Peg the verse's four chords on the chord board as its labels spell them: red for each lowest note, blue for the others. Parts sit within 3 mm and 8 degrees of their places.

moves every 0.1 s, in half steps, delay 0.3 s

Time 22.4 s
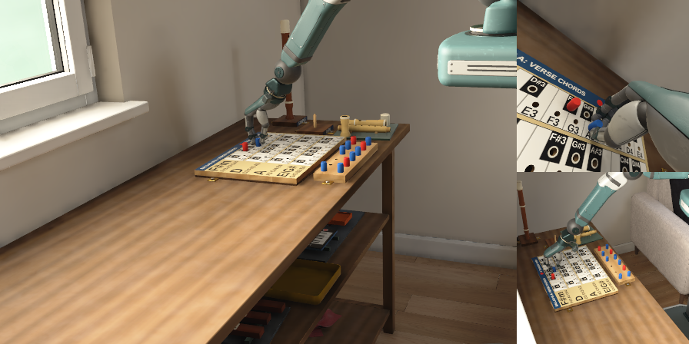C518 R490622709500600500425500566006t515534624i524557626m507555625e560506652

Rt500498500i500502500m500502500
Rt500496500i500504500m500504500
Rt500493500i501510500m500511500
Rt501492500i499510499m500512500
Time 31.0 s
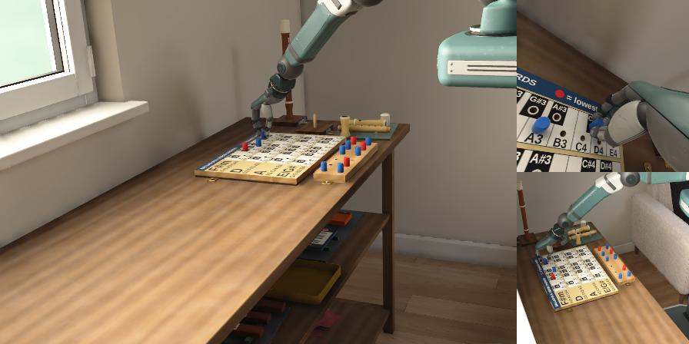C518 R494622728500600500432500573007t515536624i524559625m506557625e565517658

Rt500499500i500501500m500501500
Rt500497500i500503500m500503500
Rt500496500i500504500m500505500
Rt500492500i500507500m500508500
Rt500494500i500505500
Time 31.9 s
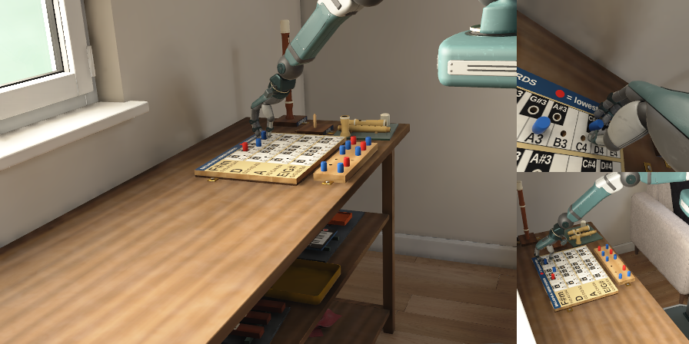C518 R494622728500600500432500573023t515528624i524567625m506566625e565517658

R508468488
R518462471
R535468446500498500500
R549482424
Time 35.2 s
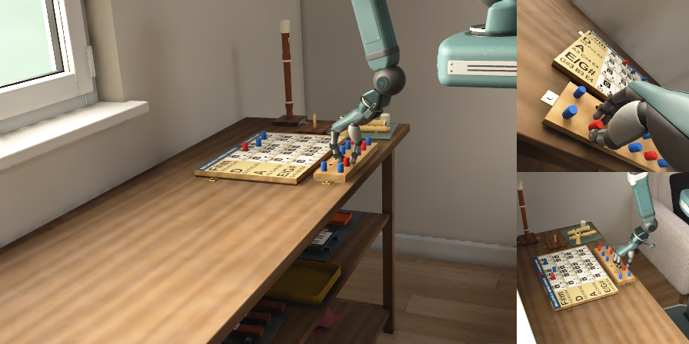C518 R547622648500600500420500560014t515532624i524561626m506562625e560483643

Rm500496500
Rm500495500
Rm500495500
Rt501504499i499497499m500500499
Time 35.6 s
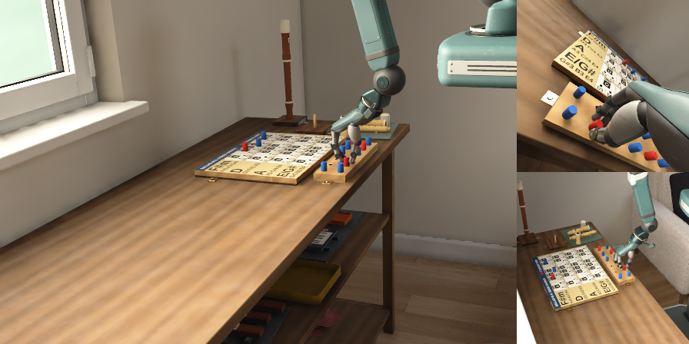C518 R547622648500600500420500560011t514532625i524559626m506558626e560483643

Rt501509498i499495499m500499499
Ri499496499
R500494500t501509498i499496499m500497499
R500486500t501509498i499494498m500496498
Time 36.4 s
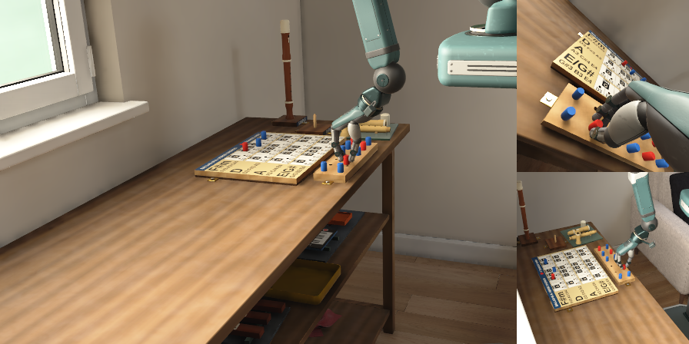C518 R547620648500600500420500560008t515534624i524558626m506556625e561480642

R447462523500496500500
R425476533500496500500
R410490539498494499500
R402496542500494500500
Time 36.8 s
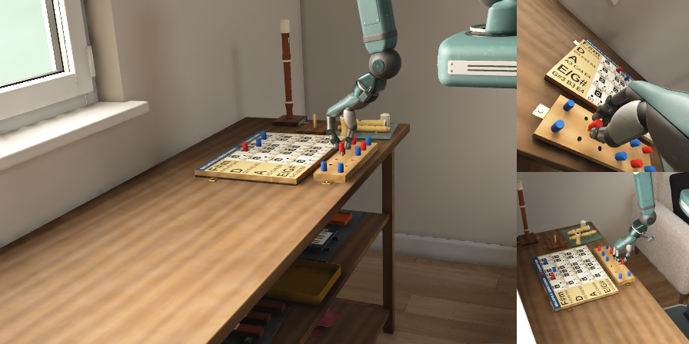C518 R544611650500600500420500560007t515534624i524558626m506556625e564472639

R402500544500494500500
R402500544t501510496i498493497
R402500544500496500500t501512496m500496498
R400498543i498492497
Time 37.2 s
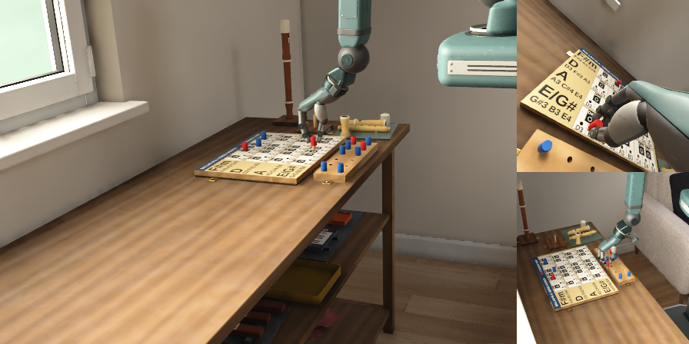C518 R525609658500600500417500556007t515534624i524558626m506556625e564470636

R405504541501496503500m500495498
R416512538
R438524528
R458534518500498500500
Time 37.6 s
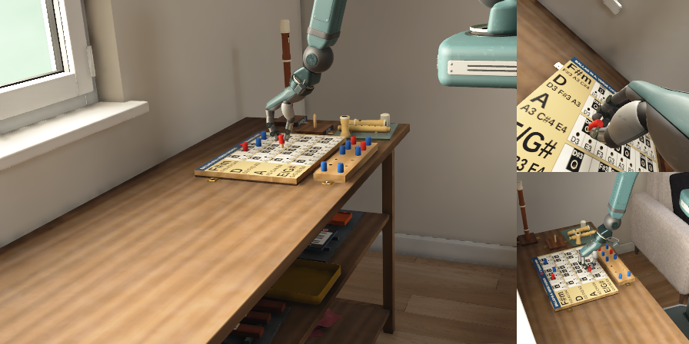C518 R504609667501600499416501554007t514535624i524558625m506556625e560475636

R479534508m499496498
R492528503t502508498i499494498m500497499
R500516500
hold
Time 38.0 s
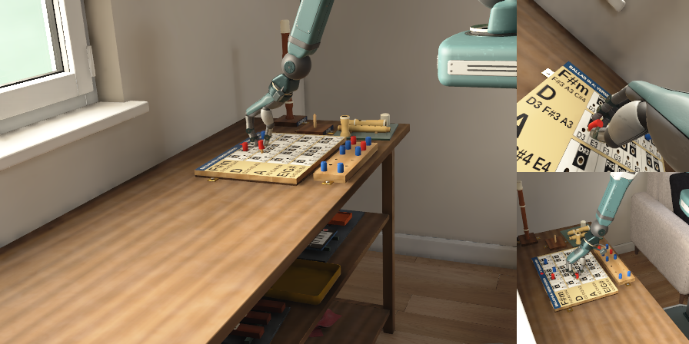C518 R492615673501600500415501553007t514535624i524558625m507555625e556484638

hold
R500500500
hold
R499502502
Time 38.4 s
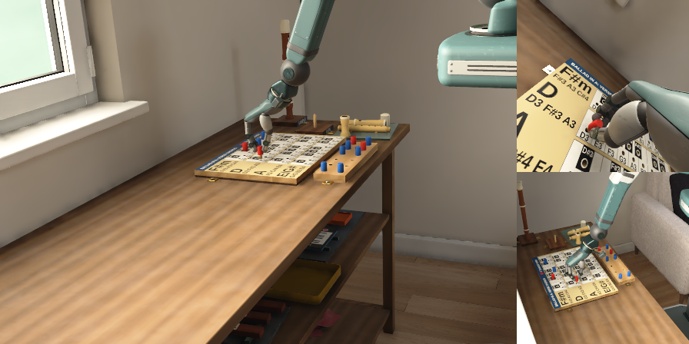C518 R492618673500600500415500553007t515534624i524558625m507555625e554488638

R499502502
R499506502
R500510500
R500512500
R500512500
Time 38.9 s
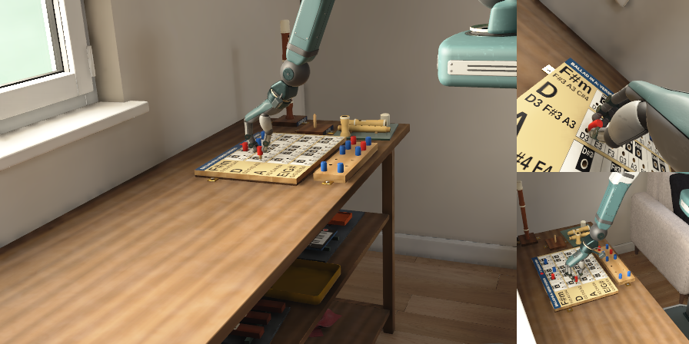C518 R492618673500600500415500553007t515534624i524558625m507555625e554488638

R500512500
R500510500
R500508500
R500506500
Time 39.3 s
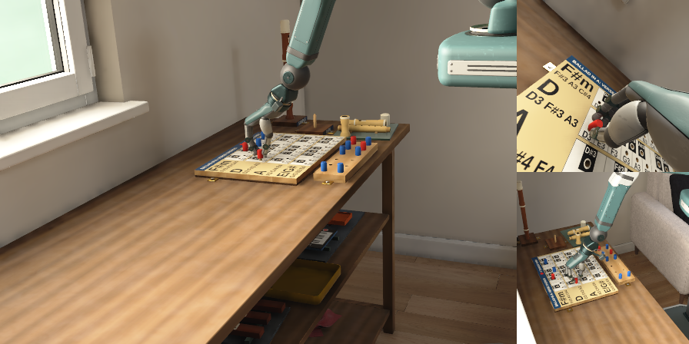C518 R492621673500600500415500553007t515534624i524558625m507555625e554490639

hold
hold
hold
hold
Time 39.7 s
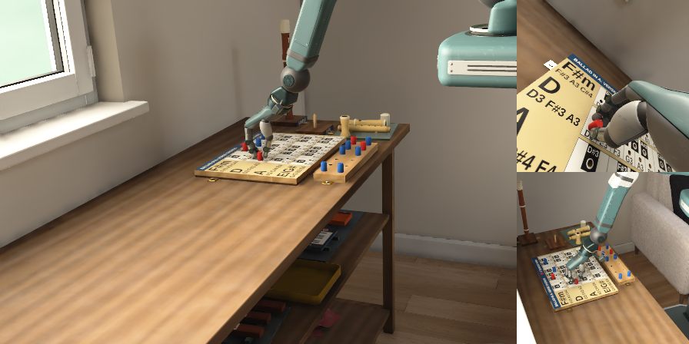C518 R492622673500600500415500553007t515534624i524558625m507555625e553492639

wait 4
Rt501505499i499497499m500499499
Rt500501500i500499500m500499500
Rt500498500i500502500m500502500
Rt500497500i500504500m500504500
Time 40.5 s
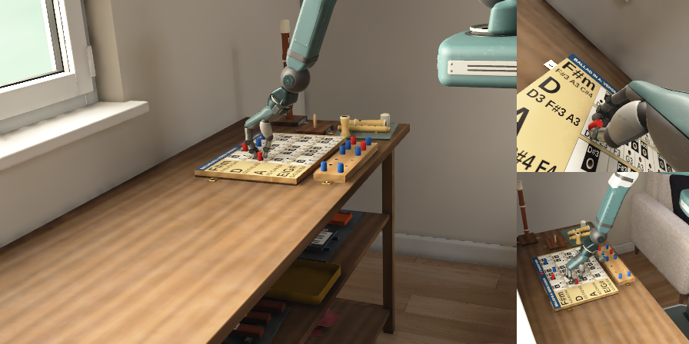C518 R492622673500600500415500553007t515534624i524558625m507555625e553492639

Rt500493500i500509500m500511500
Rt501493500m500511500
Rt501497500i499505500m500507500
Ri499501500m500502500
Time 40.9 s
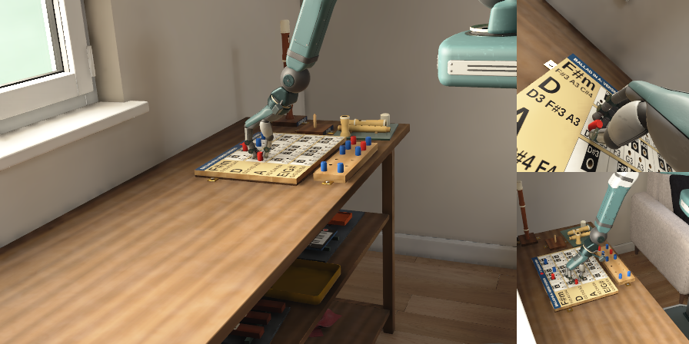C518 R492622673500600500415500553013t514531625i524560626m507558625e553492639

R502496501
R502486501
R504474497
R511464490501500503500
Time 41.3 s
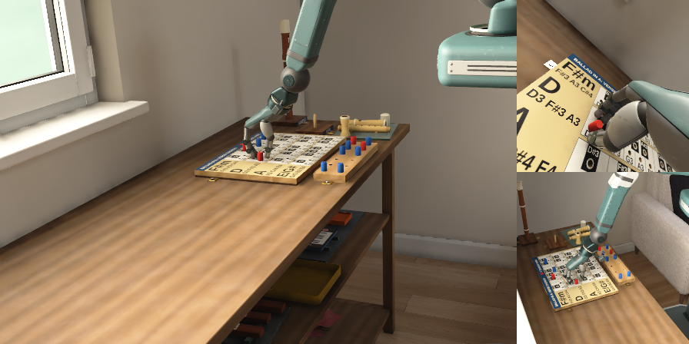C518 R492622673500600500415500553025t515527625i524567626m507567625e553492639

R528462478
R552474460500498500500
R570488445
R580496438
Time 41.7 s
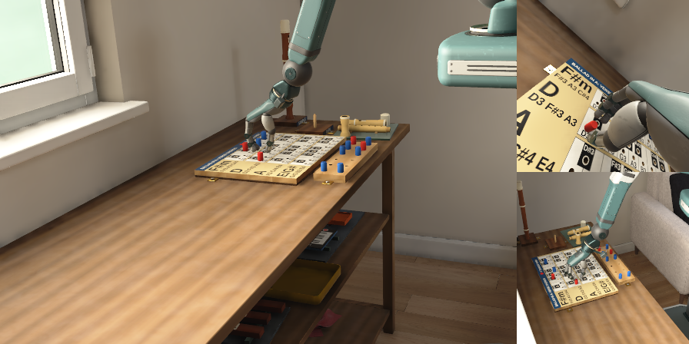C518 R493617671499600500415499553024t515527625i524566626m507567625e554487638

R581498437500498500500
R582500435500496500500
R581502437
R575502440499496497500
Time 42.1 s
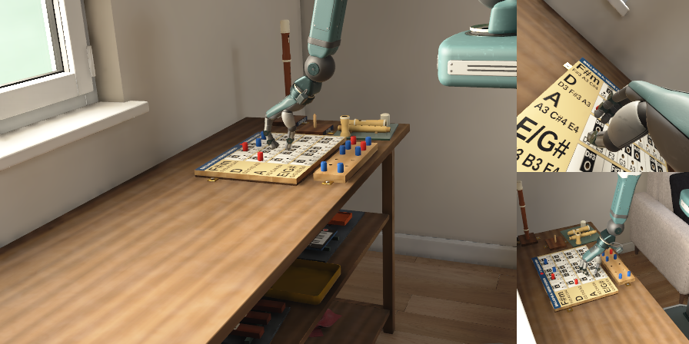C518 R508614660499600500415499552024t515527625i524566626m507567625e557478635

R567506448
R556512456
R543522465500498500500
R525530481
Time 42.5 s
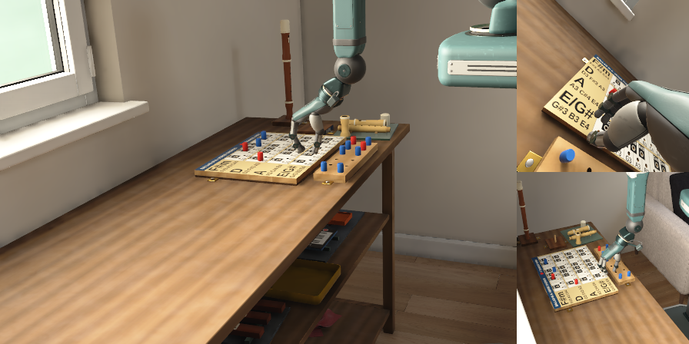C518 R526614646500600500413499549024t515527625i524566626m507567625e558474632

R511534492
R501528498
R498516499
R500506500
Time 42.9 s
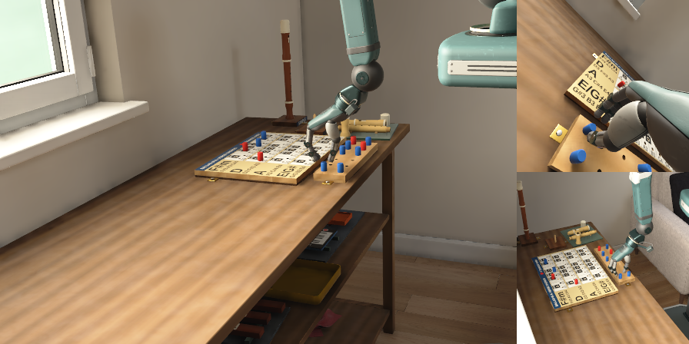C518 R532619642499600501413499548024t515527625i524566626m507567625e556478633

hold
hold
R498500499t500505500i500496500m500497500
Rt500506500i500494500m500496500
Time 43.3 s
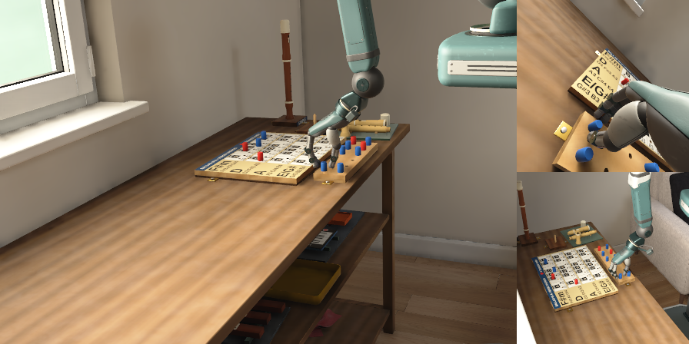C518 R532622642499600500413499548024t515527625i524566626m507567625e554482633

R499500497t500506500i500494500m500495500
Rt500505500i500494500m500495500
R500492500t500505500i500494500m500495500
R500484500t500503499i500494499m500495500
R500470500t500500499i500499499m500498500
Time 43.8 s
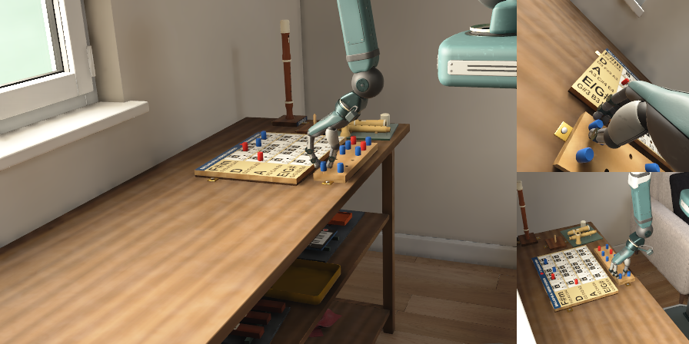C518 R532622641499600500412499548012t515533625i524560626m507561625e554482633

R499458502t500507498i499497499m499499499
R488452516500502500500t501513496i499495498m499497498
R477454534500504500500t502516495i499493497m499495497
R459466558500508500500t502514496
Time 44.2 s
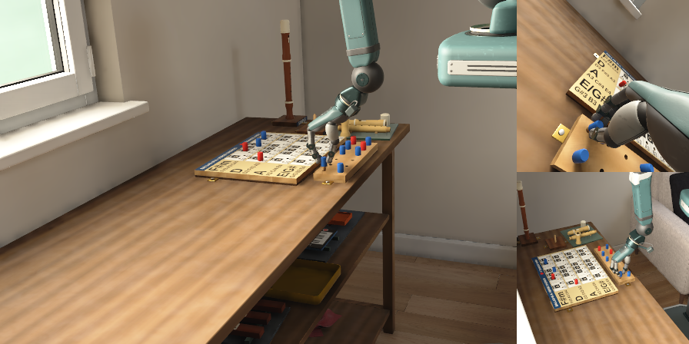C518 R532618641499600500412499548010t515533625i524558626m507559626e556478632

R447482574498510499500t502512496i498492497
R439494586498510499500
R438498593500510500500
R438498593502508501500
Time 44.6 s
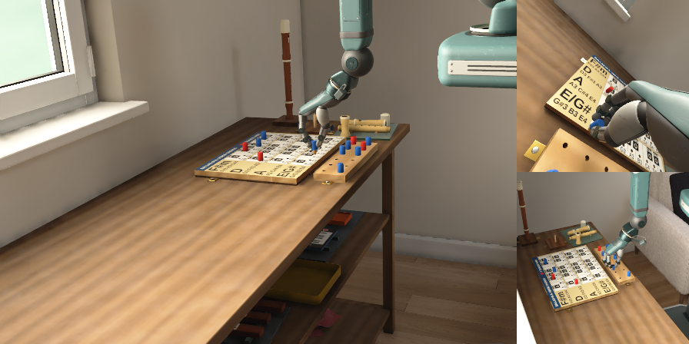C518 R526610650499600500415499552007t515536624i525558625m506559625e561470632

R438498593502508501500
R438500593500508500500
R437500592500508500500
R442506585502506501500
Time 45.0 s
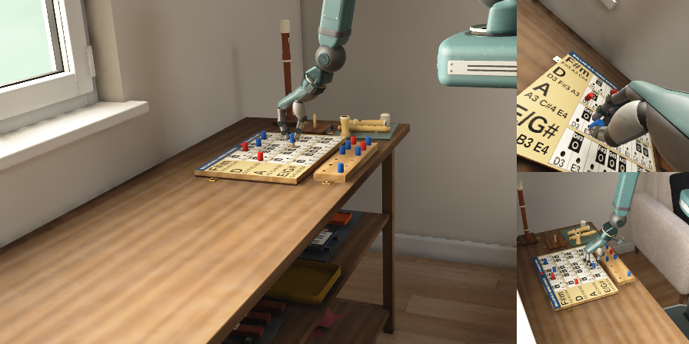C518 R511609671500600500419500558007t515536624i524558625m506558624e562474639

R451514576502504501500
R464526556502504501500
R477536535
R490534515
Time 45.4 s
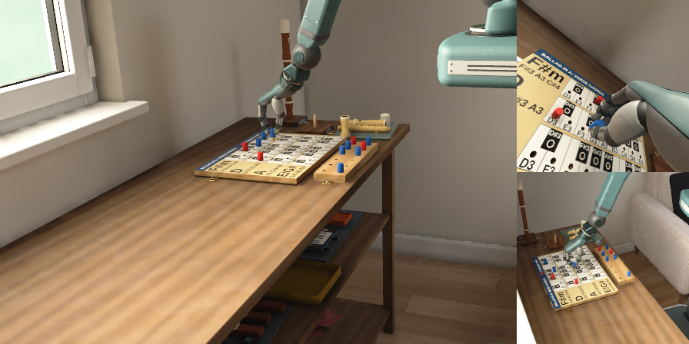C518 R500610686500600500421501561007t515536624i524558625m506558624e561481643

R497526505
R500514500
hold
hold
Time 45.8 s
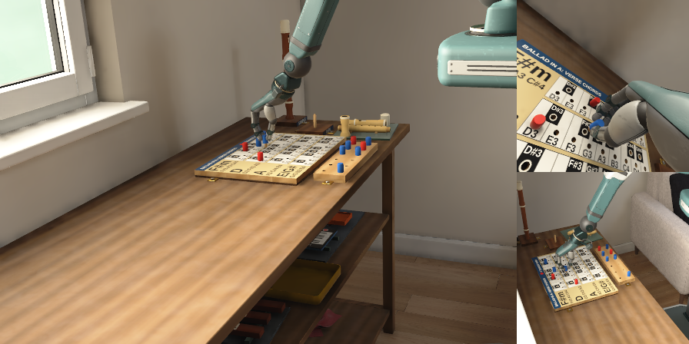C518 R496617693500600500422500563007t515536624i524558625m506558624e559492647

hold
R501500498
R502502496
R501506494
R500510496
R501512498
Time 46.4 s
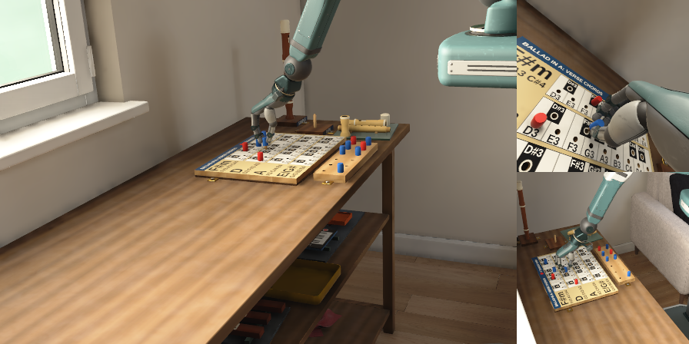C518 R496618693500600500422500562007t515536624i524558625m506558624e559492647

R500512500
R500510500
R500510500500500500500
R500510500t502507498i498493498m501497499
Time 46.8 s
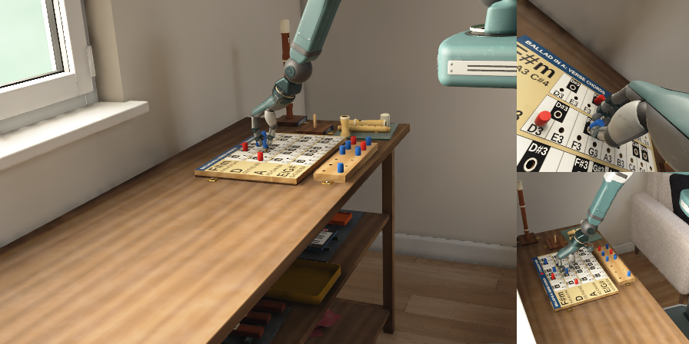C518 R496620692500600500422500562007t515536624i524558625m506558624e558493647

R500508500
hold
Rt501508498
hold
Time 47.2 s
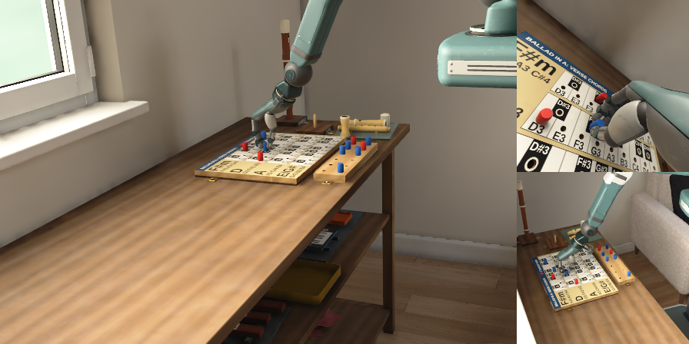C518 R496622692500600500422500562007t515536624i524558625m506558624e558495647

Rt501507498i499494498m500498499
Rt501503499i500498499m500499499
Rt500499500i500501500m500501500
Rt500497500i500503500m500503500
